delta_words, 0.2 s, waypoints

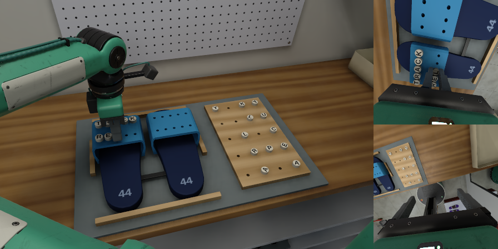R 418 166 486, 0 100 0, 99 0 15, 110. L -150 471 463, 0 100 -1, 24 -1 -97, 15. Camera 565, 2 69 72, 100 -3 0

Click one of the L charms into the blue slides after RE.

R right 1 up 1 near 2 tipaway 0 L right 1 up 4 tipaway 0 close 15
